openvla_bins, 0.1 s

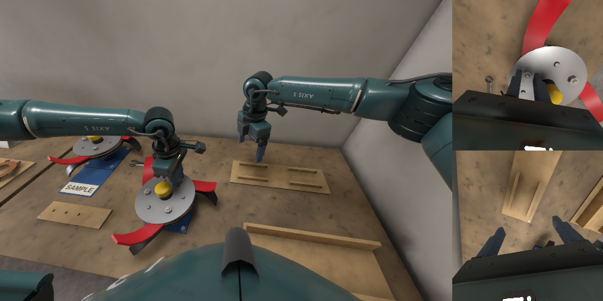R 80 -8 535, -1 73 69, 44 62 -65, 98. L -152 91 500, -1 73 69, -19 67 -72, 24. Base. Camera 527, 0 -73 -69

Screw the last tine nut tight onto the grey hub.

128 128 128 128 128 128 228 128 128 128 128 128 128 26 128 128 128
